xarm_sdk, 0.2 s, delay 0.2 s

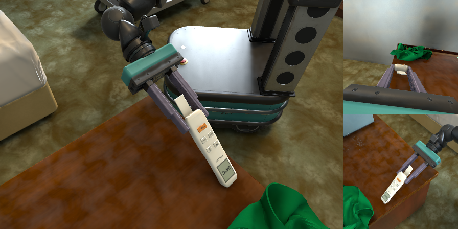R 189 650 101, -66 65 -39, 70 71 0, 45. Camera 231 1012 561, 1 -63 -78, -100 -5 3
arm.set_servo_cartesian([188.8, 649.9, 100.7, -180.0, -67.2, 135.3])
arm.set_gripper_position(300)

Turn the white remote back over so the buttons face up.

arm.set_servo_cartesian([214.3, 624.5, 55.9, -180.3, -41.7, 135.6])
arm.set_gripper_position(257)
